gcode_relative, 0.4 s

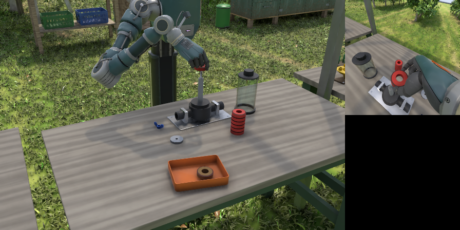R 420 -24 255, -15 44 -88, 94 33 1, 34, tips 16 10 124, 16 73 125, 7 45 63, -10 43 56, -22 42 51. Base. Camera 1605 -613 738, -82 32 -47, 37 93 -1

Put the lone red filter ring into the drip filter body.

G91 G1 X-20.4 Y10.4 Z-16.2 A0.0 B0.0 C0.0 S18.9
